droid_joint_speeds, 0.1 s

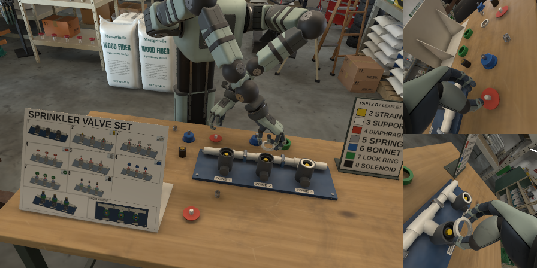R joints 122 -12 14 87 -15 -3 -31, 551 32 141, 0 0 -100, 62 78 0, 40, tips 12 11 105, 20 64 105, 5 64 106, -8 34 55. L joints 103 9 45 127 12 34 -65, 305 -48 71, 0 -1 -100, -36 93 -1, 26, tips 13 -20 104, 20 -59 105, 5 -59 105, -9 -34 56. Torso joints 801. Base. Camera 1171 -449 707, -76 30 -58, 33 94 4

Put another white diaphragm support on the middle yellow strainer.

[-0.29, -0.03, -0.05, -0.14, 0.01, 0.14, -0.07, 0.54, 0.000, 0.000, 0.000, 0.000, 0.000, 0.000, 0.000, 0.000, 0.000, 0.000, 0.000, 0.000, -0.32, -0.06, -0.16, -0.27, -0.25, 0.05, -0.31, 0.68, 0.000, 0.000, 0.000, 0.000, 0.000, 0.000, 0.000, 0.000, 0.000, 0.000, 0.000, 0.000, -0.016, 0.000, 0.000, 0.00]
